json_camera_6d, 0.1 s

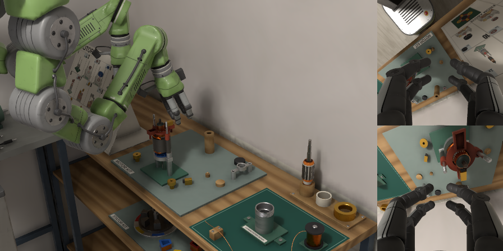R -23 -31 1605, 31 78 54, -38 -42 82, 22, tips 19 -19 146, 18 19 147, -18 19 146, -18 -18 147. L -196 -115 1730, 5 89 46, -1 -46 89, 33, tips 18 25 146, 18 -24 146, -18 -25 147, -18 24 147. Base. Camera 927, -5 -89 -46
{"right": {"position": [-0.023, -0.031, 1.605], "rotation": [-0.869, 0.464, -0.170, -0.384, -0.415, 0.825], "gripper": 0.022, "thumb": [0.019, -0.019, 0.146], "index": [0.018, 0.019, 0.147], "middle": [-0.018, 0.019, 0.146], "ring": [-0.018, -0.018, 0.147]}, "left": {"position": [-0.196, -0.115, 1.730], "rotation": [-0.999, 0.052, 0.014, -0.012, -0.459, 0.888], "gripper": 0.033, "thumb": [0.018, 0.025, 0.146], "index": [0.018, -0.024, 0.146], "middle": [-0.018, -0.025, 0.147], "ring": [-0.018, 0.024, 0.147]}, "base": [0.000, 0.000, 0.000]}

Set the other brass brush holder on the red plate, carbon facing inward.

{"right": {"position": [0.002, 0.017, 1.588], "rotation": [-0.977, 0.188, -0.100, -0.176, -0.448, 0.877], "gripper": 0.022, "thumb": [0.019, -0.019, 0.146], "index": [0.018, 0.019, 0.147], "middle": [-0.018, 0.018, 0.146], "ring": [-0.018, -0.019, 0.147]}, "left": {"position": [-0.196, -0.115, 1.729], "rotation": [-0.999, 0.051, 0.013, -0.012, -0.460, 0.888], "gripper": 0.033, "thumb": [0.018, 0.025, 0.146], "index": [0.018, -0.025, 0.146], "middle": [-0.018, -0.024, 0.147], "ring": [-0.018, 0.024, 0.146]}, "base": [0.000, 0.000, 0.000]}
